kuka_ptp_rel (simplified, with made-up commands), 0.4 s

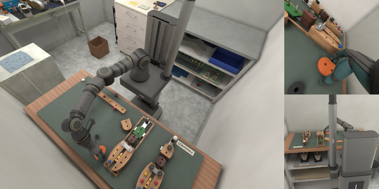R joints 20 90 94 45 -60 73 -58, 613 157 26, -2 2 -100, 17 98 2, 63, tips 13 2 105, 18 76 105, 4 77 105. Torso joints 524. Base. Camera 630 386 773, -49 -30 -82, -59 80 7

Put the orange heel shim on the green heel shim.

GRIP(53.5)
SET_thumb({thumb_x -0.1, thumb_y 3.0, thumb_z 0.0})
SET_index({index_x 0.0, index_y -7.4, index_z 0.0})
SET_middle({middle_x 0.0, middle_y -6.5, middle_z 0.0})
